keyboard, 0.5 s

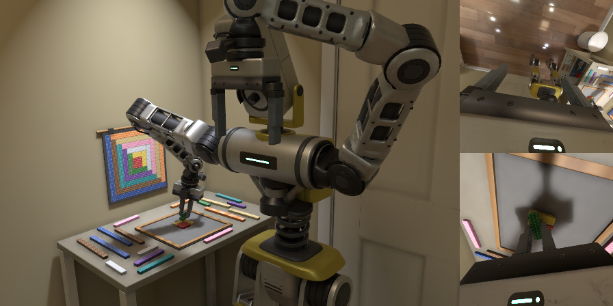R -192 575 1471, -20 98 7, 93 21 -29, 19. L 23 118 659, 0 100 0, -72 0 69, 110. Base. Camera 628, -1 22 97, 100 3 0

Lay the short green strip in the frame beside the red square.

R> d28 f7 s39 i1 e23 j2 x19
